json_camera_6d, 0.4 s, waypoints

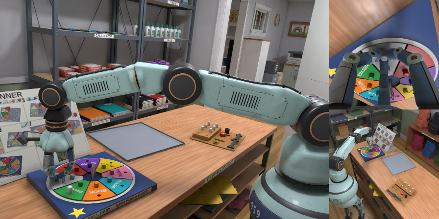R -328 197 822, -11 95 27, 27 -24 93, 8, tips 0 -12 145, 11 6 145, -10 6 145. Base. Camera 502, 10 -96 -27
{"arm": {"position": [-0.328, 0.197, 0.822], "rotation": [-0.957, -0.180, 0.226, 0.265, -0.237, 0.935], "gripper": 0.008, "thumb": [0.000, -0.012, 0.145], "index": [0.011, 0.006, 0.145], "middle": [-0.010, 0.006, 0.145]}, "base": [0.000, 0.000, 0.000]}

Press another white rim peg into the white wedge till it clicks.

{"arm": {"position": [-0.328, 0.206, 0.825], "rotation": [-0.957, -0.169, 0.235, 0.271, -0.240, 0.932], "gripper": 0.000, "thumb": [0.000, 0.001, 0.138], "index": [-0.006, -0.003, 0.135], "middle": [0.007, -0.004, 0.134]}, "base": [0.000, 0.000, 0.000]}
